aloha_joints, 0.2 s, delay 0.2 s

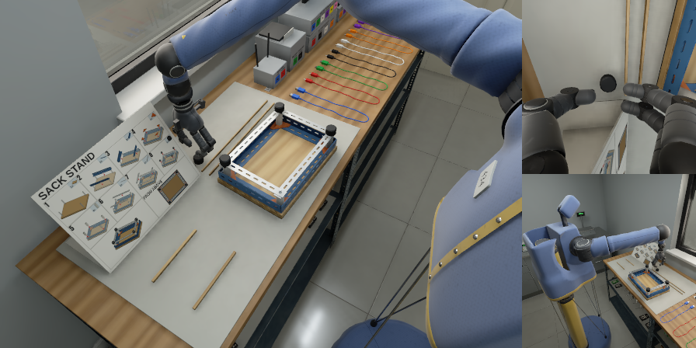R joints 98 29 -125 74 -63 18 -27, 902 -293 70, -6 2 -100, -95 30 6, 40, tips 0 -32 159, 15 30 160, -15 30 160. Torso joints 815. Base. Camera 369 443 987, 24 -59 -77, -94 -35 -2
[1.704, 0.512, -2.180, 1.284, -1.105, 0.309, -0.471, 0.26, 0.000, -0.032, 0.159, 0.015, 0.030, 0.160, -0.015, 0.030, 0.160, 0.815, 0.000, 0.000, 0.000]

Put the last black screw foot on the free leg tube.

[1.682, 0.512, -2.179, 1.276, -1.087, 0.296, -0.472, 0.26, 0.000, -0.032, 0.159, 0.015, 0.030, 0.160, -0.015, 0.030, 0.160, 0.815, 0.000, 0.000, 0.000]
